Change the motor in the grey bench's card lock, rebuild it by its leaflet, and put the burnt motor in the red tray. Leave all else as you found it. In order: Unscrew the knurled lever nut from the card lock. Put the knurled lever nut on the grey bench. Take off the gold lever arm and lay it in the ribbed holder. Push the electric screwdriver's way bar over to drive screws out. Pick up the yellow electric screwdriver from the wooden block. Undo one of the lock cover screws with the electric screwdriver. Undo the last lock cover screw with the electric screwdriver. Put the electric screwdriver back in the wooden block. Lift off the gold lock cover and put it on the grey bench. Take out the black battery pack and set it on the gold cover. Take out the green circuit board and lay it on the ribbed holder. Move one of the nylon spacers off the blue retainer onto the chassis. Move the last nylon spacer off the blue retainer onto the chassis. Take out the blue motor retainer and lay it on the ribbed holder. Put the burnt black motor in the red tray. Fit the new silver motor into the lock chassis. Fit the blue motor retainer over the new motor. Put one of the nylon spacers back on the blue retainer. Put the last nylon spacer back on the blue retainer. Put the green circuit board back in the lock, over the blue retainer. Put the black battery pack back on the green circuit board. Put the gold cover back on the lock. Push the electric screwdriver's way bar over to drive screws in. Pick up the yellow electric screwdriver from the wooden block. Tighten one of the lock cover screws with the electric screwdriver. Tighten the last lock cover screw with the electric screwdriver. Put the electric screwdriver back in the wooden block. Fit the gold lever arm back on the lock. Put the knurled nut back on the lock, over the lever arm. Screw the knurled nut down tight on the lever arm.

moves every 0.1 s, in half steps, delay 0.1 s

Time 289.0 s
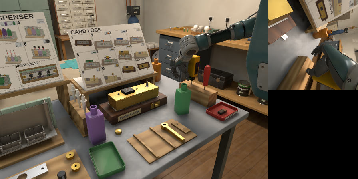C526 R563595482544589516447511584057t516511625i523583626m506583626r490541566l479539560e635522441

R509500505
R509500505
R508500503t497500500
Rt499500500
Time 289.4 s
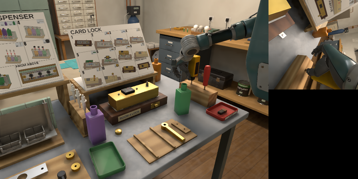C526 R565595483544589516447511584057t515510625i523583626m506583626r490541566l479539560e636522441

hold
R495500495
R491500491
R482498484
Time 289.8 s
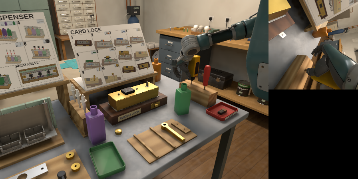C526 R565595483544589516447511584057t515510625i523583626m506583626r490541566l479539560e636522441

R475498481
R480498484
hold
hold
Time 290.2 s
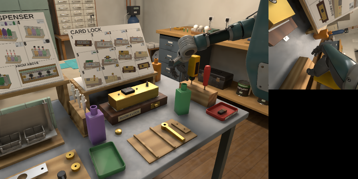C526 R561595480544589516447511584057t515510625i523583626m506583626r490541566l479539560e633522442

hold
R499478496
R499452496e504476501
R500424498e508462503
